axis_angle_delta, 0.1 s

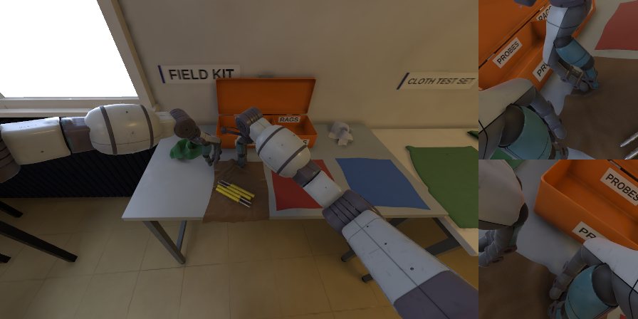R 775 -13 843, -39 1 -92, 92 1 -39, 5, tips 22 45 153, 30 70 154, 6 71 154. L 762 127 871, -17 2 -99, -79 59 15, 8, tips 21 -44 153, 30 -73 155, 6 -72 154. Base. Head 0 45. Camera 195 0 1448, 71 0 -71, 0 -100 0

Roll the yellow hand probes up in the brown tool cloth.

right position: 0.0 0.0 -0.4; rotation: -0.78 0.62 -0.09 0.3; gripper: 0.8; thumb: 0.0 0.0 -0.1; index: 0.0 0.7 0.2
left position: -2.5 0.1 0.6; rotation: -0.44 -0.22 -0.87 4.6; gripper: 1.2; thumb: 0.0 0.3 0.0; index: 0.0 -0.1 0.0; middle: 0.0 -0.2 0.0
base: 0.0 0.0 0.0
